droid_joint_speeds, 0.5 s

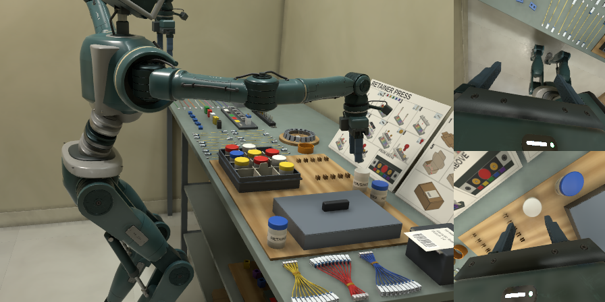R joints 90 45 -87 49 -95 85 31, 608 -446 119, 12 -5 -99, -45 -89 0, 61. L joints 13 128 26 131 -36 90 -134, 240 258 325, 0 0 -100, 0 -100 0, 110. Torso joints 342. Base. Camera -271 -1431 566, 40 85 -34, 91 -41 4

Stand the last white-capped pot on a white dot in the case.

[-0.03, -0.17, 0.00, -0.40, 0.00, -0.05, -0.09, 0.45, 0.00, 0.00, 0.00, 0.00, 0.00, 0.00, 0.00, 0.00, 0.000, 0.000, 0.000, 0.000]
